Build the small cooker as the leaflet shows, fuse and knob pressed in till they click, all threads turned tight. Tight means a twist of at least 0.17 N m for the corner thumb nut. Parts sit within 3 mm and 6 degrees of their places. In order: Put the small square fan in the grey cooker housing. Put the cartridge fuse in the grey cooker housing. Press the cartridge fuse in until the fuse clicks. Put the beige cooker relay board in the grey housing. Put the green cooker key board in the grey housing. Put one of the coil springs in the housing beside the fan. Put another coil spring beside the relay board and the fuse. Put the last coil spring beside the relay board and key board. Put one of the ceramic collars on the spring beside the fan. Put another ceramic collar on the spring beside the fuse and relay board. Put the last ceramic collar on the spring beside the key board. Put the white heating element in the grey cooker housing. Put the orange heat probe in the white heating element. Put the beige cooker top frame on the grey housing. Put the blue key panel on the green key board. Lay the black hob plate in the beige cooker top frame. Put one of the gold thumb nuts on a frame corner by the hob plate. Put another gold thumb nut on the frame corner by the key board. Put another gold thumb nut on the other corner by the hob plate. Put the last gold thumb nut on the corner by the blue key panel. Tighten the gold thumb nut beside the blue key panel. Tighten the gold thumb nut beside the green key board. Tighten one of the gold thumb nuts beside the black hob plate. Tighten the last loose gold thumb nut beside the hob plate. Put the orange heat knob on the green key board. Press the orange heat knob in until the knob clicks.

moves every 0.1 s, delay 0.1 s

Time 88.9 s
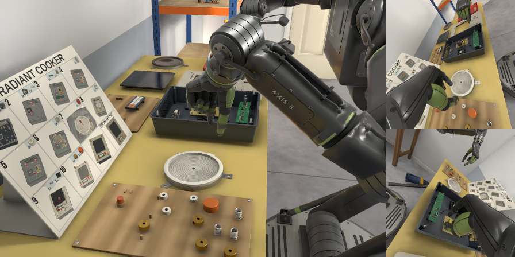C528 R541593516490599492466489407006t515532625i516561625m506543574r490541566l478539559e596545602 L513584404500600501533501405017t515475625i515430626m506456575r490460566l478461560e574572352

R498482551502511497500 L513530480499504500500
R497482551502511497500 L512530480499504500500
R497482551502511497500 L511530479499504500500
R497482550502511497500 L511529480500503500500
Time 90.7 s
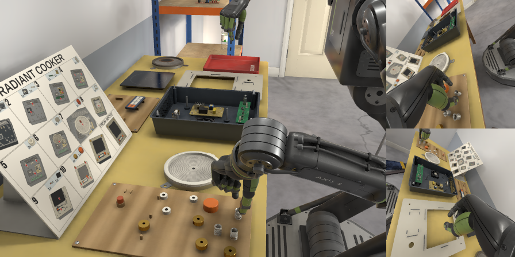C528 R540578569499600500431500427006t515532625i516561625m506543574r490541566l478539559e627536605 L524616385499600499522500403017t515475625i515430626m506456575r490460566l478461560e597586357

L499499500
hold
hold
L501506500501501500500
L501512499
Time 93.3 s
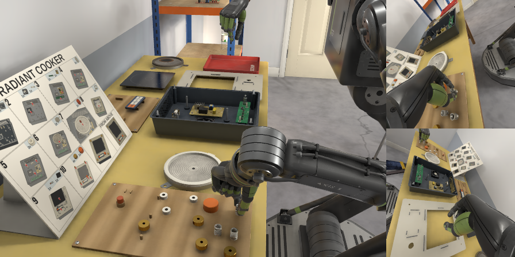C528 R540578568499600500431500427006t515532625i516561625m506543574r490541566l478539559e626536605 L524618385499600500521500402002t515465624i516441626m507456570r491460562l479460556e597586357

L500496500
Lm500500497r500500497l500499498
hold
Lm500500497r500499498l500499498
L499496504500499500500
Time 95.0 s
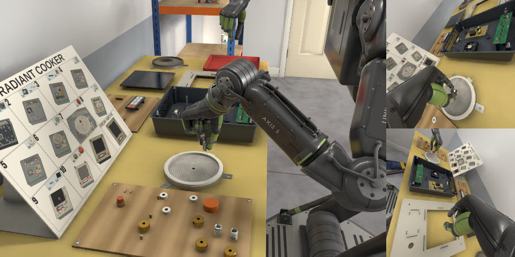C528 R540578568499600500431500427006t515532625i516561625m506543574r490541566l478539559e626536605 L508607431500600500565500424002t515465624i516441625m507455562r490458556l478458551e573596373

L483492549500485501500
L482492549500485500500
L482492549500484500500
L483491549500484501500
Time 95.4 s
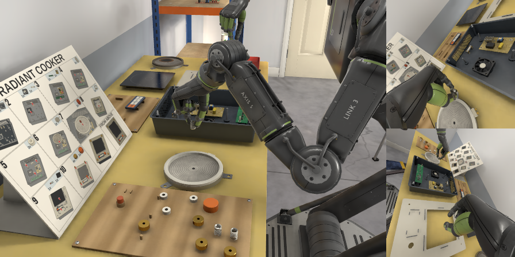C528 R540578568499600500431500427006t515532625i516561625m506543574r490541566l478539559e626536605 L500604453500600500581499441002t515465624i516441625m507455562r490458556l478458551e558599392

L483491549500485501500
L484495545501486501500e480492544
L486502541501487501500e481488530
L489510529500490501500e485488514
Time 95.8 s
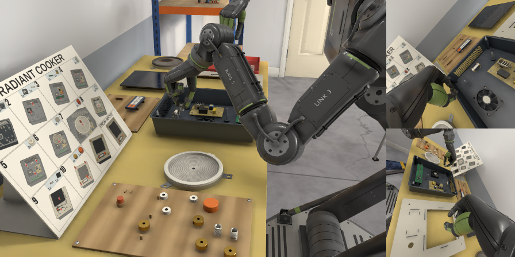C528 R540578569499600500431500427006t515532625i516561625m506543574r490541566l478539559e626536605 L493601474500600500592500461002t515465624i516441625m507455562r490458556l478458551e548598413

L494516514500495500500e492492499
L499515504501498500500e498498493
L501508499e500500495
hold
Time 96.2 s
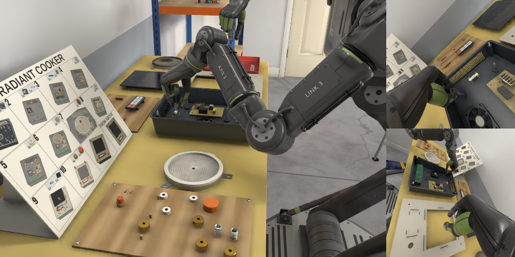C528 R539578568499600500431500427006t515532625i516561625m506543574r490541566l478539559e626536605 L490607483500600500595500470002t515465624i516441625m507455562r490458556l478458551e544594415

hold
hold
hold
hold
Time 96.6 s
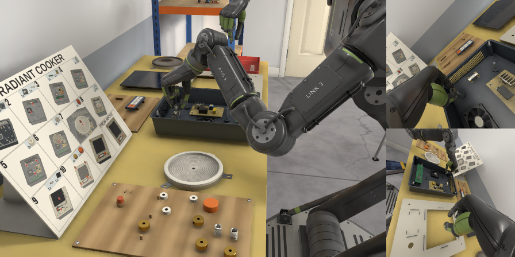C528 R540578569499600500431500427006t515532625i516561625m506543574r490541566l478539559e626536605 L490607483500600500595500470002t515465624i516441625m507455562r490458556l478458551e544594415

L501498498
hold
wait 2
L501504499502500498500t502491497r500499500
L501508499503500497500
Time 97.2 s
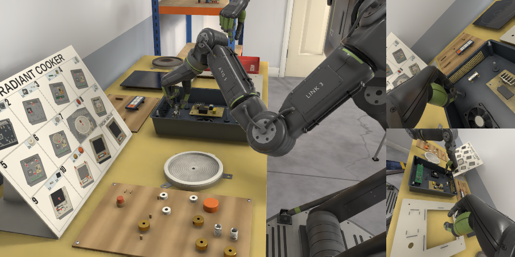C528 R540578568499600500431500427006t515532625i516561625m506543574r490541566l478539559e626536605 L490607483500600500595500470002t515465624i516441625m507455562r490458556l478458551e544594415

L500509499502500498500
L500510499
L501513499
L501515499
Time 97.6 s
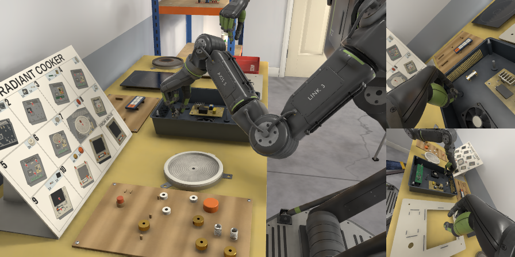C528 R540578568499600500431500427006t515532625i516561625m506543574r490541566l478539559e626536605 L490611483503600503595498470002t516465624i516441625m507455562r490457556l478458551e546596414

L501516499
L501515499
L501509499
L501503499
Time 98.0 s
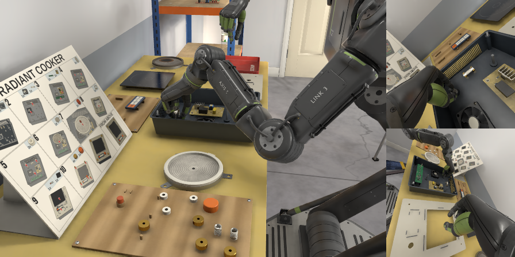C528 R540578568499600500431500427006t515532625i516561625m506543574r490541566l478539559e626536605 L490618483503600503595498470002t516465624i516441625m507455562r490457556l478458551e548598413

hold
hold
Lt501495499i501504499
Lt500499500i500501500
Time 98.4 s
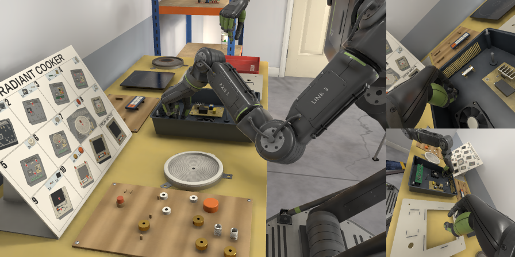C528 R540578568499600500431500427006t515532625i516561625m506543574r490541566l478539559e626536605 L490619483503600503595498470002t516465624i516441625m507455562r490457556l478458551e549598413

Lt500502500i500498500
Lt500504500i499496500
Lt500505500i499495500
Lm500500501
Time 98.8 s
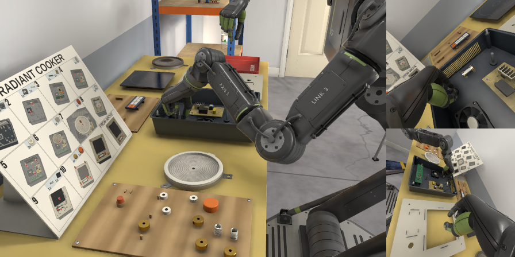C528 R540578568499600500431500427006t515532625i516561625m506543574r490541566l478539559e626536605 L490619483503600503595498470006t516467624i516439626m507455562r490457556l478458551e549598413

Lm500500502r500500503l500501501
Lm500502507r500502506l501502505
Lm500501505r500504505l500501504
Lm499501507r500502505l501501506
